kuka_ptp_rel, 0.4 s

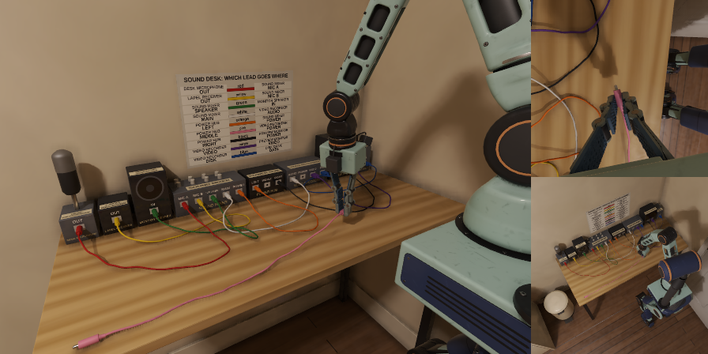R joints -8 22 1 133 -23 26 101, 384 10 76, 5 -16 -99, -95 -32 1, 12. Torso joints 316. Base. Camera -136 512 437, 83 -43 -36, -46 -89 -2

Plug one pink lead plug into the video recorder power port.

PTP_REL {A1 9.99, A2 3.66, A3 6.70, A4 -8.06, A5 -2.69, A6 2.06, A7 -17.77}
GRIP(0.0)
